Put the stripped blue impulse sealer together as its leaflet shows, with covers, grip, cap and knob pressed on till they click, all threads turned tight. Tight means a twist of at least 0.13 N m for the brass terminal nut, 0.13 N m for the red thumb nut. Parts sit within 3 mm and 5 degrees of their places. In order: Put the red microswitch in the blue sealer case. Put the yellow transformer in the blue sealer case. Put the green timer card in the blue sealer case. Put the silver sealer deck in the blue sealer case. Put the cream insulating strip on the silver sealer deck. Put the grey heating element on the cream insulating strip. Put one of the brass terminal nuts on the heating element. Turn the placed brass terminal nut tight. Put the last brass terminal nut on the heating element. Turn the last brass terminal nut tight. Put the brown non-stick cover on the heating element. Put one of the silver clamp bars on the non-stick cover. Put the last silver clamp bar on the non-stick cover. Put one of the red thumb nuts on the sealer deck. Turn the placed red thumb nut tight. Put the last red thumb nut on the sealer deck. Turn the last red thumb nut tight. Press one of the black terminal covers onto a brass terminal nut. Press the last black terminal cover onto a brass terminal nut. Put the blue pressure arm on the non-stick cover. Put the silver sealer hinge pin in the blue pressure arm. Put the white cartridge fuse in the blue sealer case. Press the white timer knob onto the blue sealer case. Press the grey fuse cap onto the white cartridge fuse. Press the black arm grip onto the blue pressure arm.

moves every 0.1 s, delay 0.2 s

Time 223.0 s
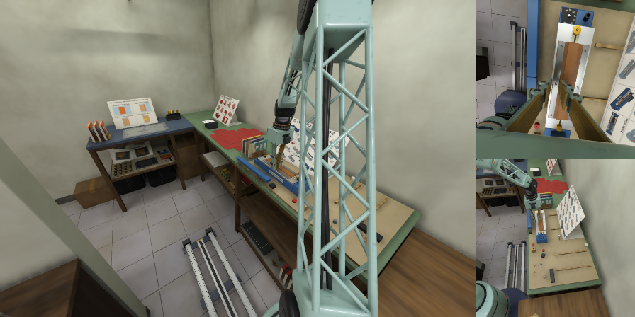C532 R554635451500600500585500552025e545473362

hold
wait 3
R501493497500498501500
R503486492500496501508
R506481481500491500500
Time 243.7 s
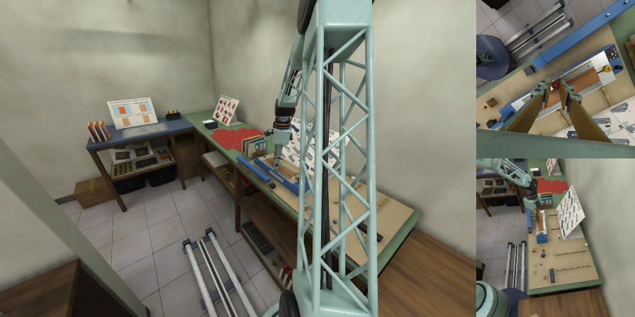C532 R555634450500600499512501599023e545473362

R500500501500539500500
R500500500501535500500
R500500500501524500500
R500500500500511500500
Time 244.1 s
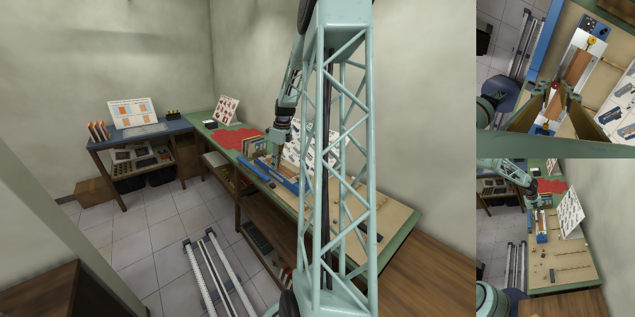C532 R555634450500600500570500571022e545473362

hold
hold
R500500500500501500510
R500500500500501500504
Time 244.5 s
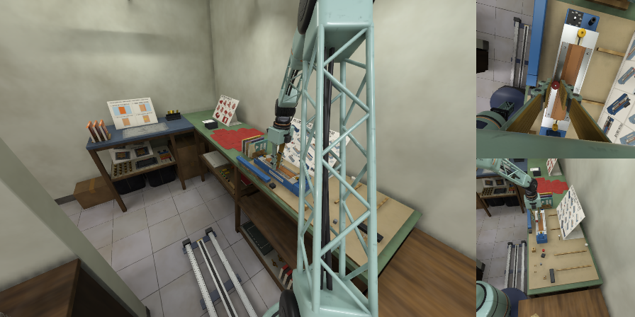C532 R555634450500600500580500560022e545473361

hold
hold
hold
hold
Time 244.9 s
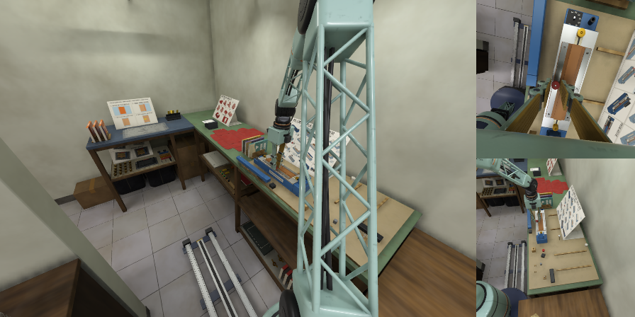C532 R555634450500600500581500559026e545473361

R500491500
R501481499500499500500
R505469494500498500500
R510464487500497500511
R519464477500495500500
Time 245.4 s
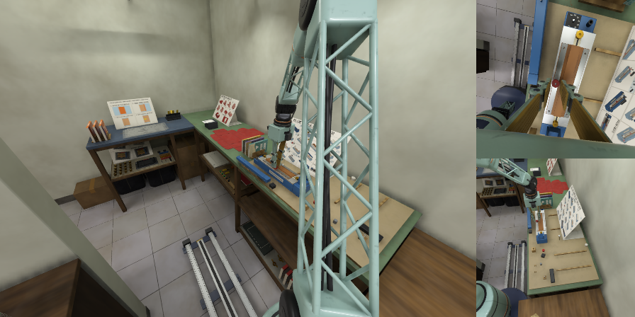C532 R555629450500600500580500560026e545471359

R526469469499493500500
R531478462499491500500
R532485459499490500500
R533492457498490500500
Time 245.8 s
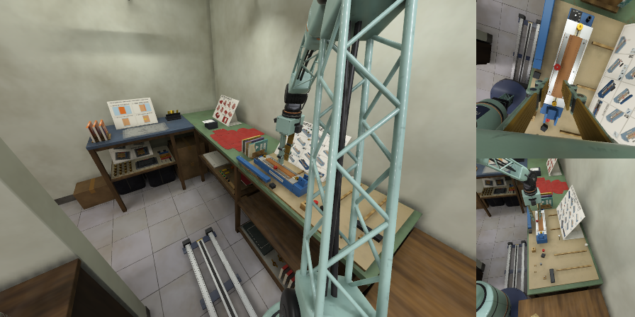C532 R562617442500600501576499565037e547463346

R534498458498490500500
R535504458498490499500
R535508457498490499500
R533514459498491499500
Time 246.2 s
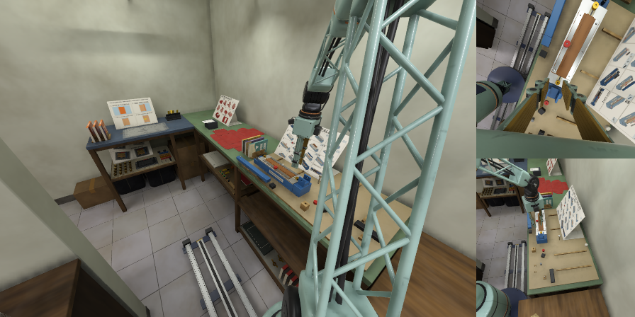C532 R577613423499600502565500576037e552457332

R532519460498491498500
R530527464498492498500
R527533467498492498500
R521541474498494499500
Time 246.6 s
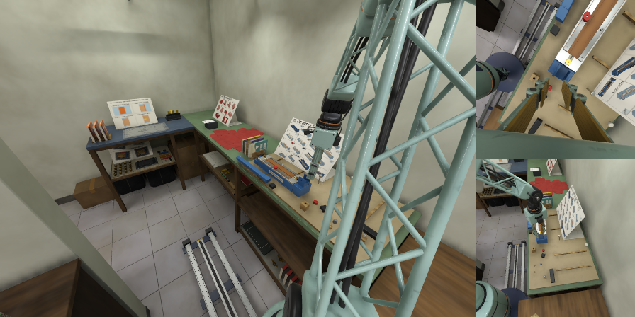C532 R590619406499600501554500584037e558455325

R514546481499496499500
R508544490499498498500
R503537496
R500526500
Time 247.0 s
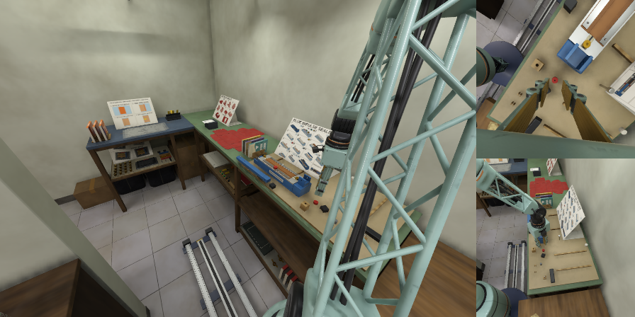C532 R597633397498600501548500588037e565458329

R500518500
R500509499
R500505500
R500502500
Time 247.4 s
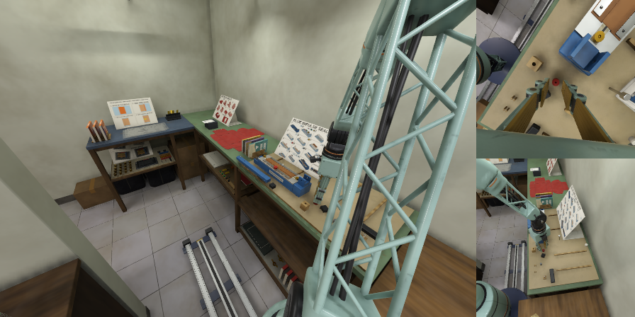C532 R598645396500600500547501588037e570463338

hold
hold
hold
hold
R500505501
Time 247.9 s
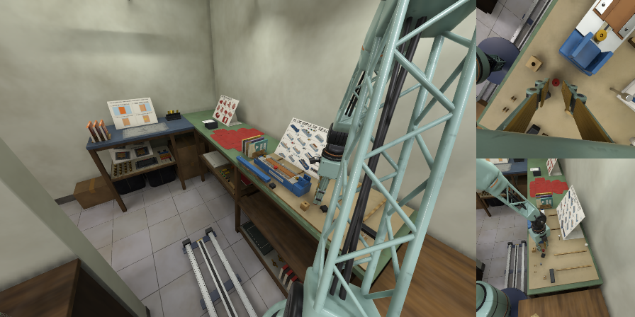C532 R598647396500600500547500588037e570463338

R500509501
R500511501
R499509500
R499508500
R500506500
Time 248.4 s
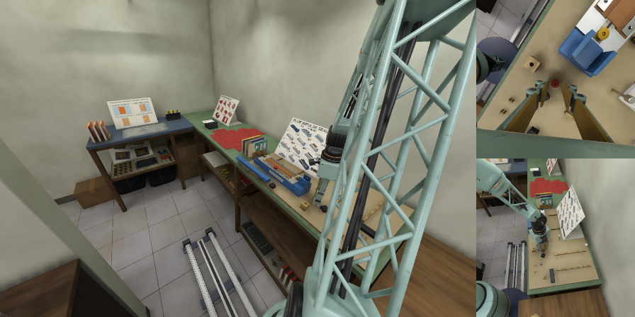C532 R598650396500600500547500588037e571465341

hold
hold
R500500500500500500476
R500500500
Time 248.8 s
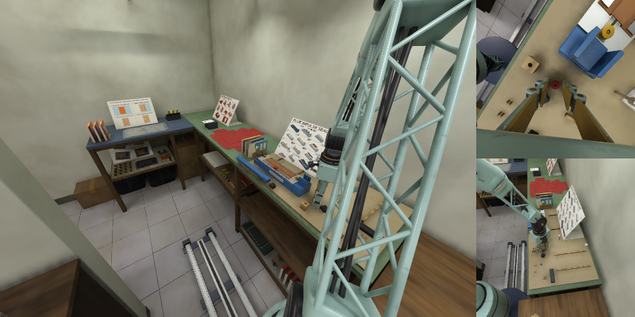C532 R598652396500600500547500588037e572466343

hold
hold
hold
hold
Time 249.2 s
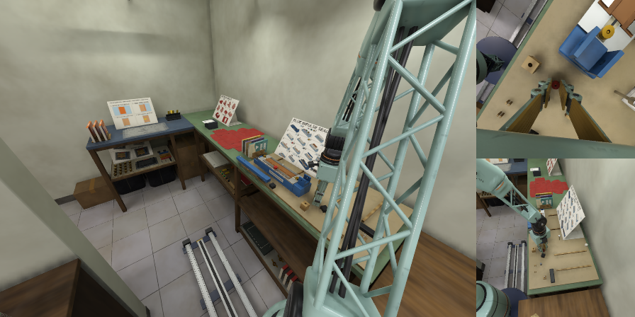C532 R598652396500600500547500588022e572466343

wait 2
R500491500
R500481500
R502472504500498500500
R506471512500496500500
R511470525499493501500
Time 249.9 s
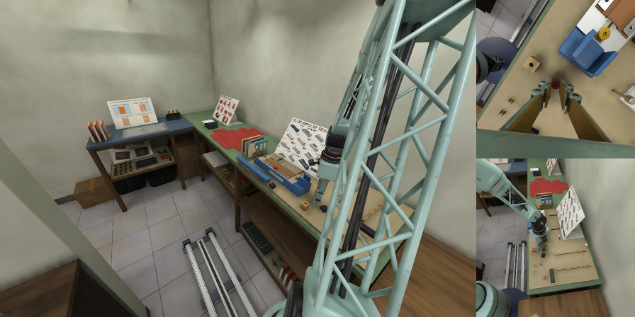C532 R598648396500600500547500588022e570464340

R513472537499489501500
R513477547499485500500
R509481551500483500500
R504485551501481500500
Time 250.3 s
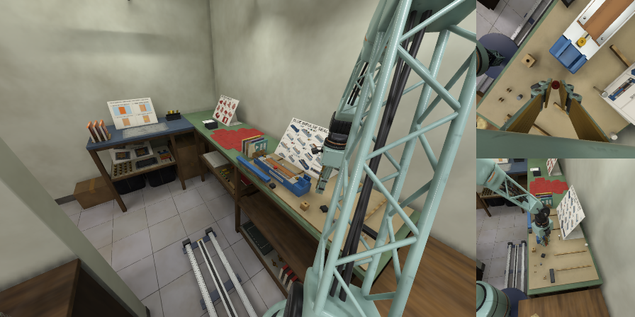C532 R601637403500600500540500592022e569462336

R499487549502480500500
R492490547502481500500
R486492545502481500500
R480494542502481500500
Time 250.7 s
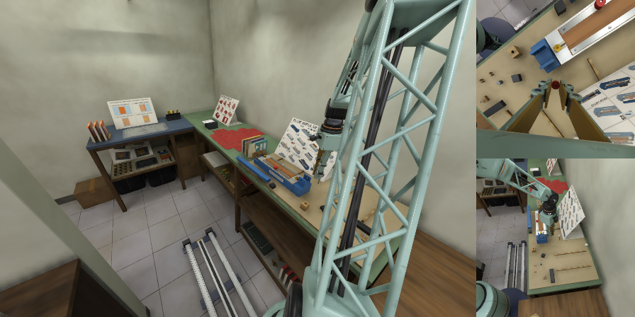C532 R604629423499600498516502599022e569467345

R475495538502480500500
R468497535502481500500
R463499533502481500500
R457501529501481501500
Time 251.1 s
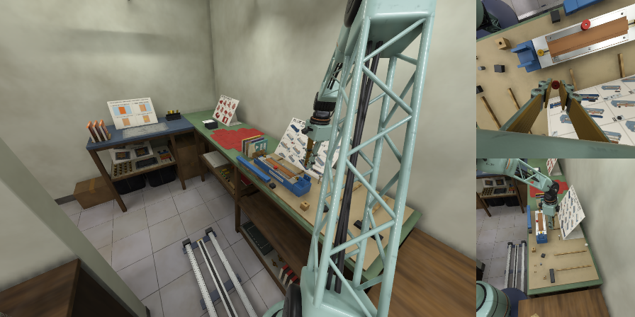C532 R596625443500600498485502599022e565471354

R455504524501482501500
R458507518501485501500
R464507512501489501500
R476508507501493502500
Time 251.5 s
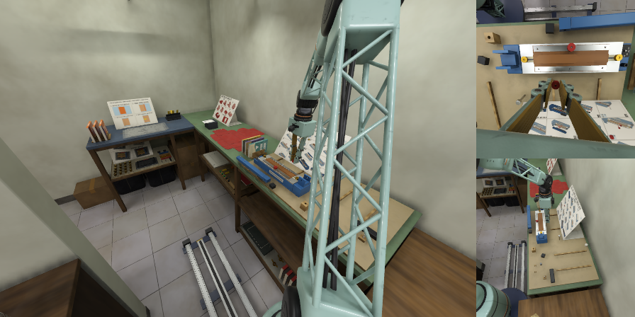C532 R580626455501600499459502591022e557474361

R485508503501496502500
R494506500
R497504500
hold
